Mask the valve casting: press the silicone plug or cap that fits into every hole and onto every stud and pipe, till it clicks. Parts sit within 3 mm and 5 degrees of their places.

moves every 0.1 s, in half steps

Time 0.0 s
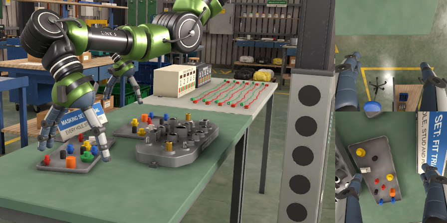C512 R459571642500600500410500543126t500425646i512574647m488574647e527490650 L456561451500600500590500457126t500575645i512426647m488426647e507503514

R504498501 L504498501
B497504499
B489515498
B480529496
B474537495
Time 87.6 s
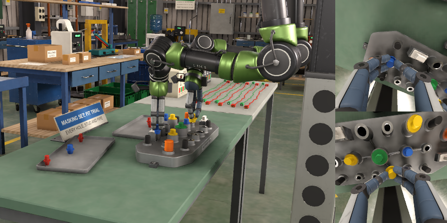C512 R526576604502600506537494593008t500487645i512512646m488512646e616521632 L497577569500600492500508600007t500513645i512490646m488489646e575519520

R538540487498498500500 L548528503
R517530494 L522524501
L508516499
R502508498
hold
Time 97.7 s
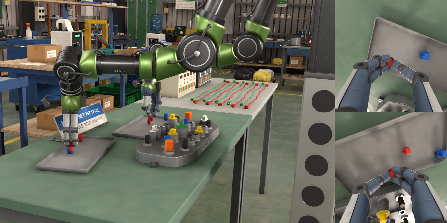C512 R487586649506599510550488586000t500490644i512510646m488506645e576518636 L435584545501599488487512598000t500508644i512490646m488492646e523517531

R524472449500496500500 L638474549500506500500
R524474447 L638476549500506500500t500497499m500503499
R524476445500496500500 L638478551500508498500i500503499m500502499
R524476445500496500500 L638478551500508498500t500498499i500502499
R524478445500496500500 L638480551500508498500m500501500
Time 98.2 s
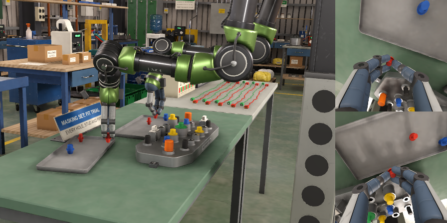C512 R491581639506599511548487587000t500490644i512510646m488506645e582520633 L461580555500599488491512599001t500509645i512490646m488492646e548522531

R527480443500496500500 L640482549500508500500t500499500i500501500
R527480443498496500500 L638484549500506500500
R527482443498496500500 L638486549500506500500i500502499
R525484443498496500500 L638488549500506498500i500502499
R525486443500496500500 L638492551500508498500
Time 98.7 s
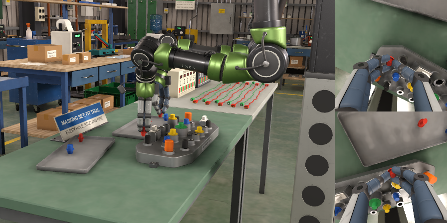C512 R496577628506599511546488588000t500490644i512510646m488506645e587521630 L487577565500599488496512599002t500510645i512490646m488492646e569520524

R525488441500496500500 L638494549t500499500i500501500m500501500
R525490441 L636498548502506500500
R525494443 L633502546502506500500m500500499
R523500451500498500500 L621510542t500499500i500501500
R520508459 L604516535502504498500
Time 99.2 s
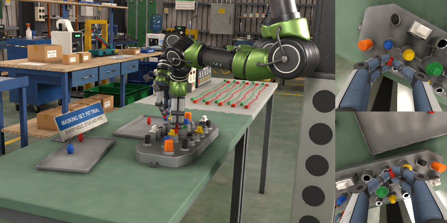C512 R500576617506599511544488589000t500490644i512510646m488506645e591521629 L512577574499599487500513599002t500510645i512489647m488492646e579516509

R512512473 L575522525m500500501
R509514483 L546524517500502498500
R503512494 L525522508
hold
L506508503t500500499
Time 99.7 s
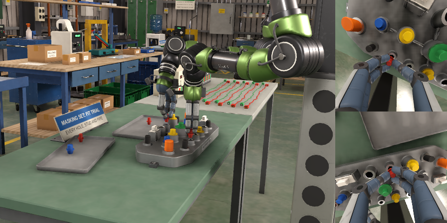C512 R502578613506599511544487589000t500490644i512510646m488506645e592521629 L522581577500599487501513599002t500510646i512489647m488491647e578514502

Lm500500499
L502500500
hold
hold
Lt500498500i500502499m500501500
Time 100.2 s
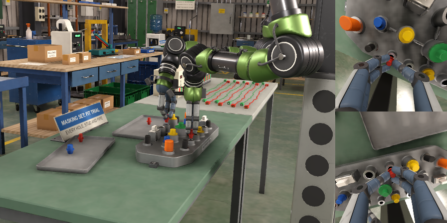C512 R502579614506599511544488589000t500490644i512510646m488506645e592521629 L522582578500599488501512599003t500510645i512489647m488491646e577514502

Lt500497499m500502500
L500500500
hold
Lt500499500
Lm500501500
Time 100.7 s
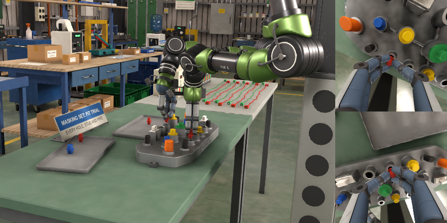C512 R502579614506599511544488589000t500490644i512510646m488506645e592521629 L522582578500599488501512599001t500509645i512489647m488492646e577514502

Li500501500
L502500498t500499500
Lm500500499
hold
R502502498 L502502500
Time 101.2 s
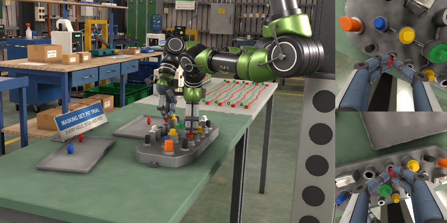C512 R502579614506599511544488589000t500490644i512510646m488506645e592521629 L522582577500599488501512599002t500510645i512489647m488492646e578514502

R503504496503498496500 L504504501502500500500
R503510496505498495500 L504508501
R503516496 L504514501
R500520498502500498500 L502518500
R500520500 L502520500i500501500
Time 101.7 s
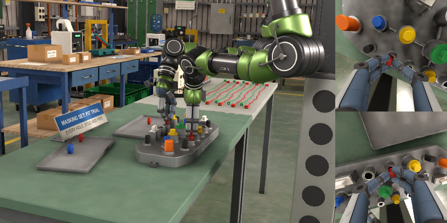C512 R502581613508599513542485589000t500490644i512510646m488506645e591521628 L522584577500599488501512599002t500510645i512489647m488492646e578514502

R502522500 L502522500
R502524500 L504526501
R502528500 L502528500
R502528498 L502530498
R502530500 L502532498i500501500m500501501
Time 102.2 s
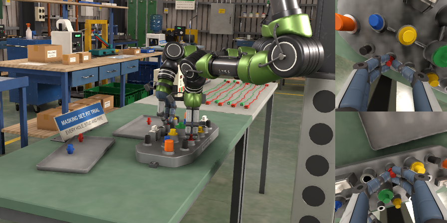C512 R502584613507599513543485589001t500491644i512510645m488507645e590521628 L522586578499599489501511599002t500509645i512488646m488491646e577514502

Li500502500m500501501
R502522500 L502524498t500497498i500504499m500503500
R502510500 L502512498t500495497i500506499m500505499
R504502501 L502504498t500493497i500507499m500506499
R504496501 L502496498
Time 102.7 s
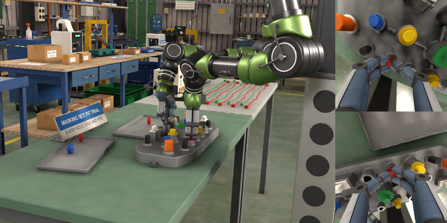C512 R502584613507599514543484589001t500491643i512511645m488507645e590521628 L522586578499599488501512599002t500509645i512489645m488492645e577515502

R504492501 L502494498m500506499
Lt500493497
Lm500504499
Lt500497499i500502500m500501500
hold
Lt500498499i500501499
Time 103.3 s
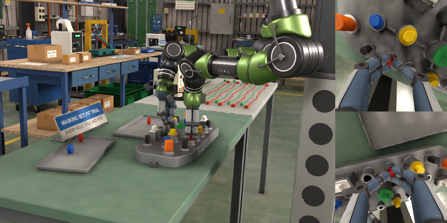C512 R502583613508599513543485589000t500490644i512510646m488505645e591521628 L522586577500599488501512599001t500510645i512490646m488493646e578514502

Li500501499m500500499
Rt500503499i500497499m500499499 Lt500498499m500499500
R502498498t500499500i500499500m500501500 L502500500t500501500i500499500m500497500
R502494498t500498500i500501500m500502500 L502494500t500503500i500497500m500495501
R502484500t500497500i500503500m500503500 L502480500t500504500i500497500m500494500
R503474508t500497500i500503499m500504500 L490466499i500497500m500495500
R503464523t500499500i500502499 L470456496m500498500
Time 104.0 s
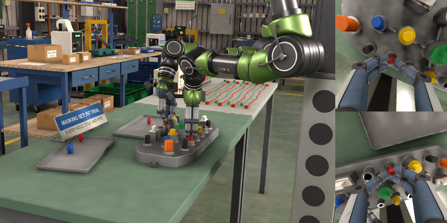C512 R502581614508599513543485589007t500487644i512513646m488509645e591521628 L521583577500599489501511599010t500514645i512487646m488487646e578514502

R501464549500502502500t500495501i500506500m500509501 L437456491502498500500t500507500i500493500m500493500
R501472575498506502500t500494501m500509501 L403464488i500494500
R500480599498510502500t500494501m500508501 L377474484
R500490611498512502500i500502500 L359484483500496500500
R501494617498512502500 L351492482500496500500
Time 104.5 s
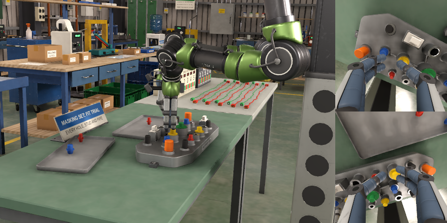C512 R502576629507599511547487587021t500481645i512519646m488519646e592521630 L501577575500599490500510599023t500521645i512481646m488480646e575518515

R499500619498512502500t500499500i500501500 L347498480
R501502619498512502500 L347504480502496502500
R501506617498514502500 L348506478502496502500
R501508617500514502500 L350510478502496502500
R503512618500514502500 L347512480502496502500
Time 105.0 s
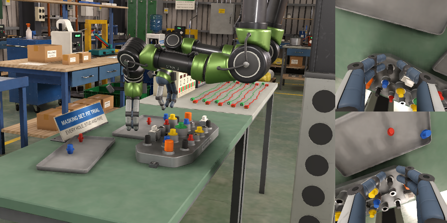C512 R501577651507599508555489583022t500480645i512519646m488519646e589521633 L472579571500600491497509600023t500521645i512480646m488480646e556522529

R501514619499514504500 L349514480502496500500
R501518619497514504500 L349516480502496500500
R501522617497514504500 L351518480502496500500
R500526613500512502500 L353522480502496502500
R501530603500510502500 L363524482
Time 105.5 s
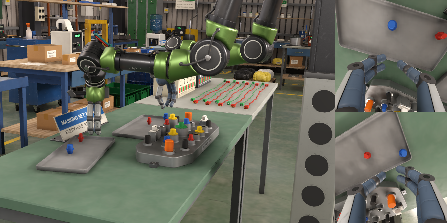C512 R501581674505600506562492578022t500480645i512519646m488519646e584520639 L443583568501600492495508600023t500521645i512480646m488480646e531519535

R501534589500508502500 L379524484502496502500
R502536567500508502500 L405524486
R504534543 L433524490
R503526523 L461520492
R503516510 L481514495
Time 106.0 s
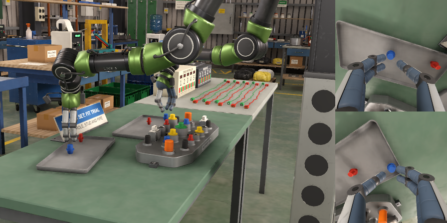C512 R501588685505600505565493576022t500480645i512519646m488519646e579518645 L427588566501600493493507600023t500521645i512480646m488480646e512512537

hold
R502502500
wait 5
R500500498
hold
hold
hold
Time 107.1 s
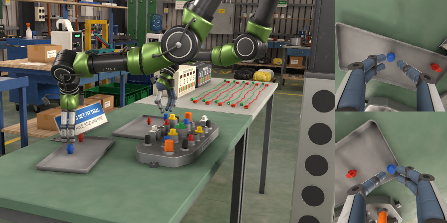C512 R500589685505600506565492575022t500480645i512519646m488519646e579518645 L426588566500600493493507600023t500521645i512480646m488480646e511511538

R502506500 L502508500498500500500
R502514500 L502518498
R502522500 L502526498
R502526498 L502528498
R502522498 L502524498
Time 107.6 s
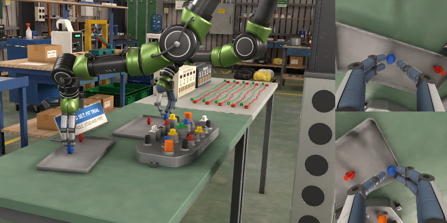C512 R500591685505600506565492576022t500480645i512519646m488519646e579517646 L427592566501600492493508599023t500521645i512480646m488480646e510511538

R502518498t500504500i500496500m500496500 L502518500t500496500i500504500m500503500
R502512498m500495500 L502510500t500495500m500504500
Rt500504500i500496500 L502504500i500504500
Rt500504500i500495500m500495500 L502502500t500495500i500505500m500504500
R502500500t500504500m500495500 Lt500495500m500504500
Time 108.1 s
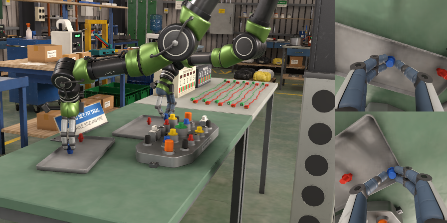C512 R500594685505600506565492576013t500485645i512515646m488514647e578517646 L426594566501600492493508599014t500516645i512485646m488484646e509510538

R502500500t500504500i500495500 Li500505500m500504500
R502498500t500502499i500499499m500498499 L502496498t500501500i500499500m500504500
R502486500t500504498i500497498m500496498 L502486498t500498499i500502499m500501500
R503472496t500507496i500495497m500494497 L506474501t500494498i500504498m500502499
R508452485t500507497 L523460509t500492497i500505498m500503498
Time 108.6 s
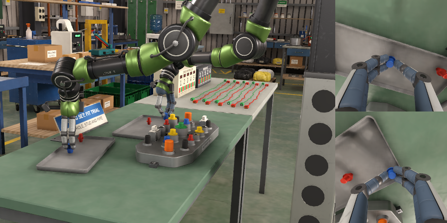C512 R500593685505600506565492575008t500487645i512513646m488512647e578517646 L427593566501600492493508599009t500513645i512487646m488486647e509511538

R519438468500498500500i500494498m500493497 L545454521500502500500t500495498i500504499
R531430442m500494498 L576452535500506500500t500495498m500504498
R547430416500496500500 L598452547500510500500i500504499
R556438393i500494498 L615456555500512500500t500495498i500505498m500505498
R564448380500496500500 L625460559500514500500t500494498
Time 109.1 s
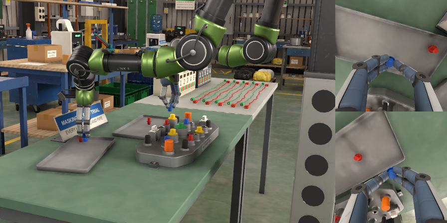C512 R506581674504600506564492577007t500488644i512513646m488511646e588520638 L439585572500600492497508600008t500512645i512487646m488486646e523517538

R567458372500496498500 L628466561500514500500t500493497i500506498m500506498
R568466368500494498500 L628468561500514500500
R568474366 L630472562500516498500
R568480366498494500500 L630474562500516498500
R570486367 L632476564500516498500
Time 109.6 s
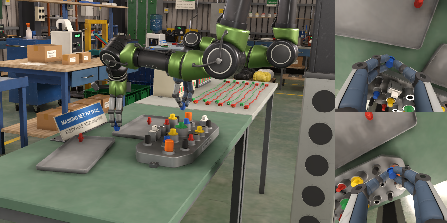C512 R518574649505600507561491578007t500488644i512512646m488511646e607522627 L464579584499600492507508599007t500512645i512488646m488487646e542521535

R570490367498496500500 L632478564500514498500
R570498367498496500500 L630480562500514500500
R567506372498496500500 L626486561500514500500
R559516385500496502500 L613492555502512500500
R550524404500496502500 L600498547502510498500
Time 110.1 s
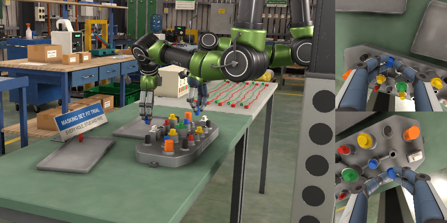C512 R531574624505600507559491580007t500488644i512512646m488511646e624519627 L488575596498600491516509598007t500512645i512488646m488487646e553522530

R536530433 L574508533
R523532457498498500500 L549514521
R513526478 L527514512
R505516491 L513510506
R503508496
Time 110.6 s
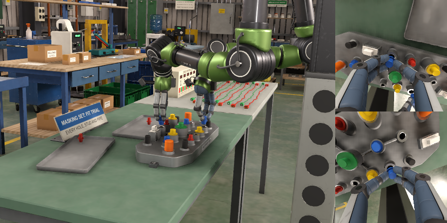C512 R535580615505600507558492581007t500488644i512512646m488511646e629518631 L497577601498600492519508598007t500512645i512488646m488487646e556522527

hold
hold
hold
R500504498501500494500 L500504500498500500500
R498508498501500490500 L500508500496500499500
R496514497501500490500 L500514502
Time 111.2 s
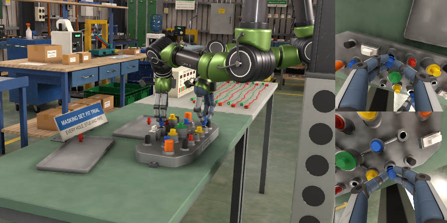C512 R535580615507600507558491581007t500488644i512512646m488511646e628518631 L498578601499600491519509598007t500512645i512488646m488487646e556522528

R498520498 L500518502496500499500
R500522498 L500520500
R502522498 L502522498
R502524498 L502524498
R502526498 L504526499
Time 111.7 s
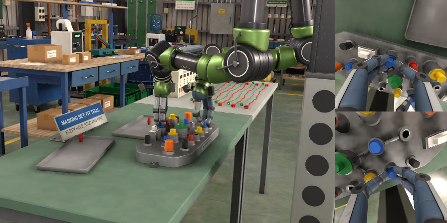C512 R535585615510599507558489581007t500488644i512512646m488511646e625519631 L497582601499599490519510598007t500512645i512488646m488487646e555522528

R502526498 L502526498
R502530498 L502530498
R500530500 L502530498
R500528500 L500528498
R502518500498500498500 L500518498
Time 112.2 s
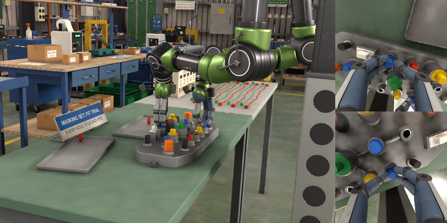C512 R535585615509599508558488581008t500488644i512514645m488513645e625519631 L498583602498599490519511598007t500511644i512487645m488486645e555522529

R502506500 L501506496
R502500500 L500500498
R502494500 L500494498
hold
L502494498
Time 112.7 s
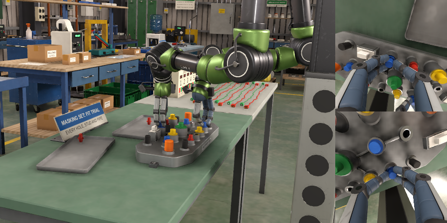C512 R535585615510599508558488581007t500488644i512513646m488511646e625519631 L498582602499599489519511598007t500511644i512488646m488486646e555522528

Lt500494498i500505499m500505499
Lt500495498i500503499m500504499
Lt500494498i500504499
Lt500493497i500505498m500505498
Rt500505498i500496499m500496499 Lt500494498i500504499m500504499
Rt500502500i500499500m500499500 L502498498t500498499i500501499m500501499
Rt500499500i500501500m500501500 Lt500501500i500499500m500499500
R500486498t500498500i500502500m500502500 L502488498t500502500i500498500m500498500
R498474502t500497499i500503499m500503499 L498474498t500503500i500497500m500497500
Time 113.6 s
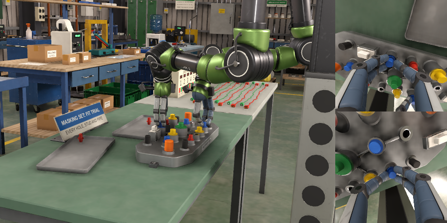C512 R535584615510599507558488581011t500486645i512514647m488513647e625519631 L498582601499599490519510598011t500513645i512486647m488485647e555522528

R484462516t500497500 L478466499t500503500i500497500m500497500
R465460535t500499500i500501500 L452466497500498500500t500503500m500498500
R439468560502502502500t500499500i500501500m500502500 L416476496500496500500i500498500
R417476581502504502500t500498501i500501501m500502501 L388486494498492500500t500502500
R401486595502506502500 L368498493498490502500
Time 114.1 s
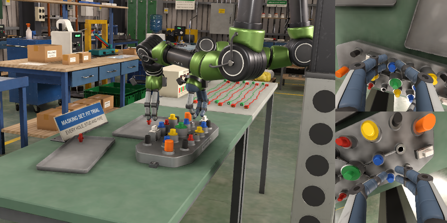C512 R527578622509599507558489580016t500483645i512516646m488516646e619520628 L488577601499599490517510598017t500517645i512483647m488482647e550522533

R394492602502506500500 L360504492498490502500
R392500605502506500500m500501500 L356510491498490502500
R392504605504506503500 L356514491500488502500
R392508605504506503500 L356518491500488502500
R392512605504506503500 L358522491500488502500
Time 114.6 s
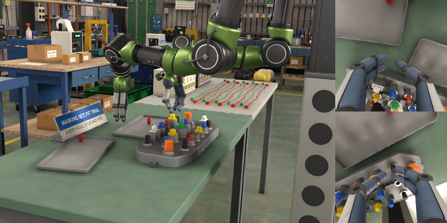C512 R507578642509599508562488578018t500482645i512517647m488517647e597522630 L460579600500599489510511599018t500518645i512483647m488482647e532519543

R394518604 L360524492500490502500
R398524600504506503500 L364526492499490504500
R410530590 L378528492500492502500
R424536574 L396530493500492502500
R448536551502502502500 L426528493
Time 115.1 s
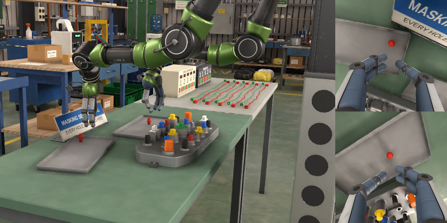C512 R487583660508599509564488576018t500482645i512517647m488518647e575518639 L435585599500599488503512599018t500518645i512483647m488482647e511509551

R469534532 L452524495500496502500
R487524516 L476518497
R497514506 L490510499
R500506502
hold
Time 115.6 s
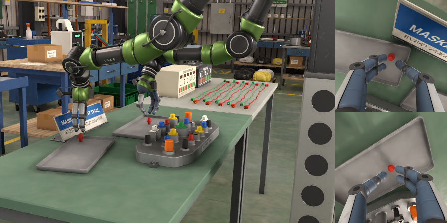C512 R483588665508599509565488575018t500482645i512517647m488518647e570516642 L428588598500599488502512599018t500518645i512483647m488482647e503504553

hold
hold
hold
hold
hold
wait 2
